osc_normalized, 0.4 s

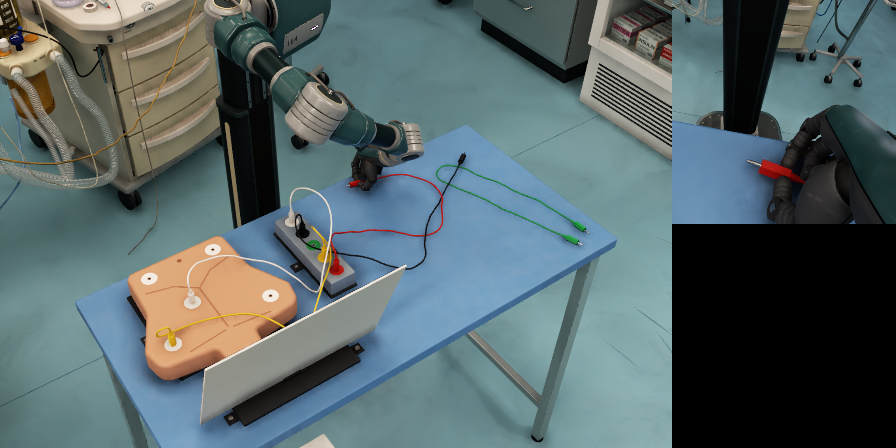R 314 -23 -3, -12 -32 -94, -87 49 -5, 0, tips 17 36 106, 19 58 107, 7 44 67, -10 40 59, -21 40 54. Base. Camera 1288 -1212 1340, -48 54 -69, 76 66 -1

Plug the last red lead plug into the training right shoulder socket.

[-0.002, 0.003, 0.026, 0.000, 0.000, 0.000, 0.99, 0.012, 0.039, -0.032, 0.011, -0.035, -0.037, 0.000, 0.007, -0.022, 0.000, 0.006, -0.010, -0.005, 0.012, -0.013, 0.000, 0.000, 0.000]
